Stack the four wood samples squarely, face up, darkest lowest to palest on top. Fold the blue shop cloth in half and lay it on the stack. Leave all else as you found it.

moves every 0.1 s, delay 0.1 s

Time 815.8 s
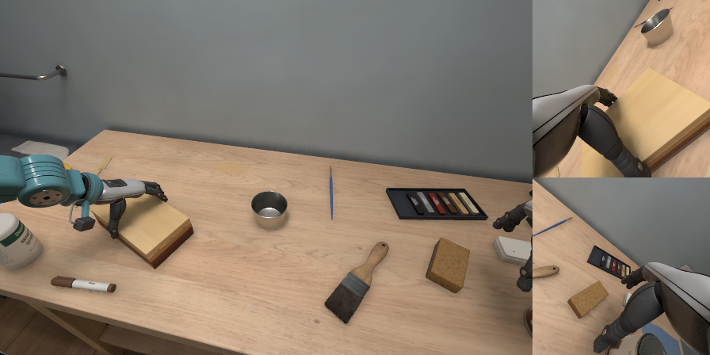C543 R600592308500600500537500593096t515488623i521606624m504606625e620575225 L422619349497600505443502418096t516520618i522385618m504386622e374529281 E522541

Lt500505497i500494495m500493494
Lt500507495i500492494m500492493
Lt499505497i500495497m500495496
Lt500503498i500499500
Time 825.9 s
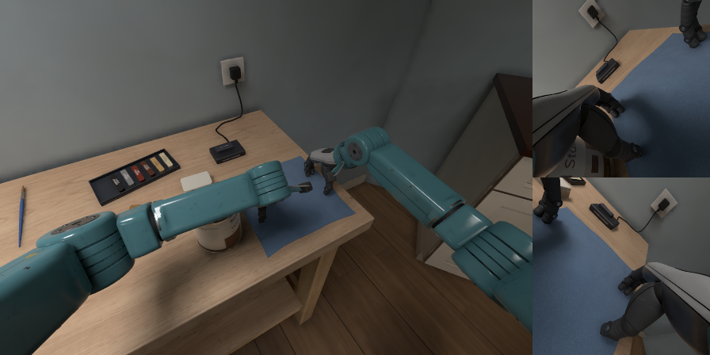C546 R535628375500600502455499589066t515506624i521588626m504587625e580582289 L491628352500600502546501411065t515493625i521413626m504413625e437580294 E500545

Rt500505500i500497500m500495500 Li500504500m500505500
Rt500505500i500496500m500495500 Lt500496500i500504500m500505500
Rt500505500m500495500 Lt500496500i500505500m500505500
Rt500506500i500496500m500495500 Lt500495500i500505500m500505500
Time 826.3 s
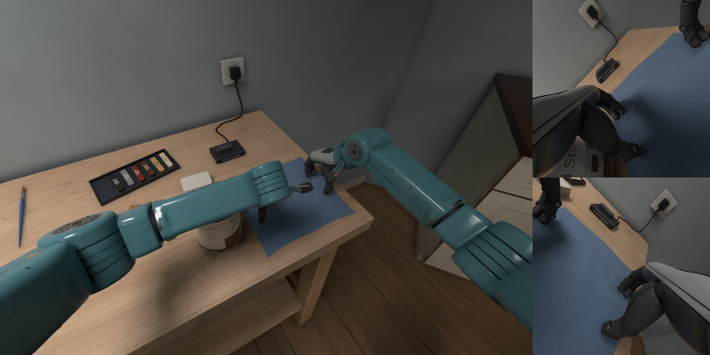C546 R535628375500600502455499589060t515508624i521584626m504581625e580582289 L491628352500600501546501411058t515492624i521419626m504420625e437580294 E500545

Ri500496500m500495500 Li500505500m500505500
Rt501506500i500496500m500495500 Lt500495500i500506500m500505500
Ri500495500m500495500 L499503501t500495500i500506500m500505500
Rt501506500i500495500m500495500 Lt500495500i500506500m500505500
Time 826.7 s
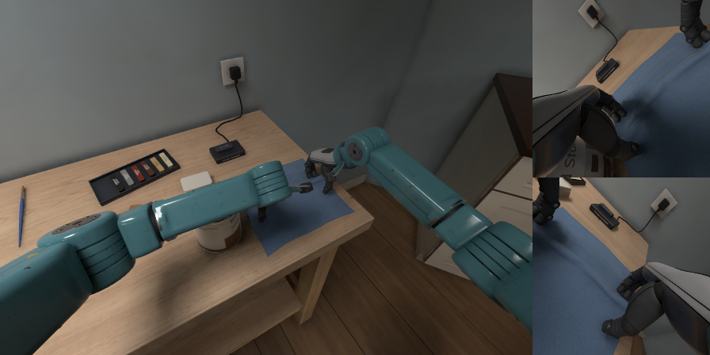C546 R535628375500600502454498589052t515510624i521580626m504576625e580582289 L491628351500600501546501411049t515490624i521426626m504426625e437580294 E500545

Ri500495500m500495500 Lt500494500i500506500m500505500
Rt500506500i500494499m500495500 Li500506500m500505500
Ri500494499m500495500 Lt501494500i500506500m500505500
Rt500506500i500495500m500495500 Lt501494500i500506500m500505500
